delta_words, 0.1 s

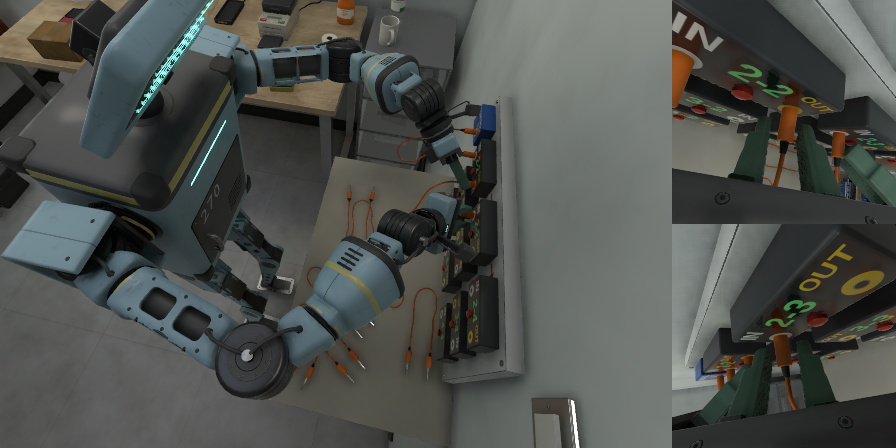R 275 602 344, 75 49 44, -13 76 -63, 25. L 298 610 441, 53 62 -57, -19 -58 -80, 25. Base. Camera 896, 0 88 47, 100 0 0

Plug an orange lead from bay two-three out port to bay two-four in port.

R left 45 up 13 near 13 tipnear 1 ccw 2 L left 36 up 21 away 24 tipnear 1 ccw 1 tipleft 2 B500500500
